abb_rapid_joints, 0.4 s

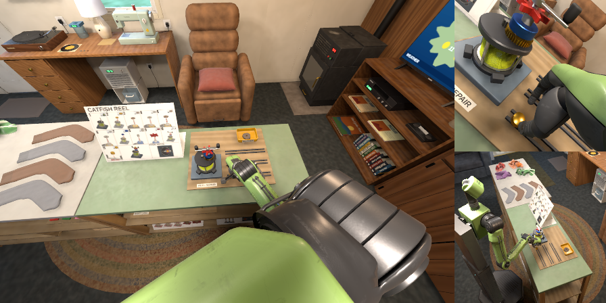R joints -15 13 117 -67 21, 402 -233 66, 0 0 -100, 97 -24 0, 20, tips 15 22 124, 15 71 125, 7 44 74, -10 40 66. Torso joints 816. Base. Head -31 56. Camera 111 -37 759, 48 -29 -83, -51 -86 0
MoveAbsJ [-14.7,13.0,117.4,-67.3,21.4], vmax, fine, tool0;
g_MoveTo 20.3;
Set_thumb [15.0,22.2,124.4];
Set_index [15.2,71.3,125.5];
Set_middle [6.7,43.7,74.2];
Set_ring [-9.8,40.2,66.0];
Set_torso [815.7];
Set_base [0.0,0.0,0.0];
Set_head [-30.9,55.8];

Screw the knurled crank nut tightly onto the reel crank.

MoveAbsJ [-15.1,12.6,114.1,-63.5,20.8], vmax, fine, tool0;
g_MoveTo 20.4;
Set_thumb [15.5,22.1,124.4];
Set_index [15.1,71.1,125.5];
Set_middle [6.6,43.8,74.4];
Set_ring [-9.9,40.3,65.5];
Set_base [-0.1,0.0,0.0];
Set_head [-30.8,55.8];
